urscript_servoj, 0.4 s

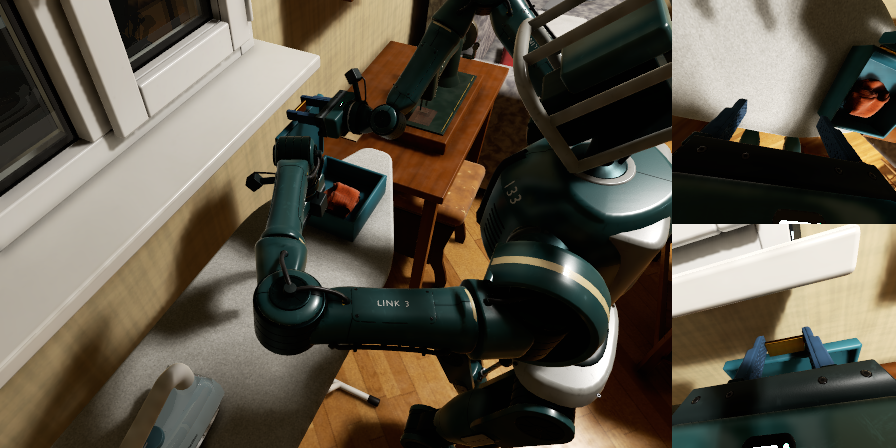R joints 129 18 -145 115 -164 68 -43, 599 -131 1136, 99 -1 -14, -1 -100 1, 50. L joints 97 32 -93 98 -83 85 -110, 465 93 1027, 1 -9 -100, 8 -99 9, 98. Torso joints 428. Base. Camera 117 649 1762, 30 -60 -74, -89 -45 0
servoj([2.2554, 0.3142, -2.5344, 2.0148, -2.8589, 1.1917, -0.7458]) # right
rq_move(139) # right
servoj([1.6865, 0.5622, -1.6233, 1.7099, -1.4429, 1.4793, -1.9210]) # left
rq_move(28) # left
set_torso([0.428])
set_base([0.000, 0.000, 0.0000])

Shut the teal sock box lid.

servoj([2.2679, 0.3644, -2.4917, 2.0756, -2.8104, 1.1952, -0.8143]) # right
rq_move(144) # right
servoj([1.6886, 0.5608, -1.6220, 1.7082, -1.4408, 1.4818, -1.9209]) # left
set_torso([0.427])
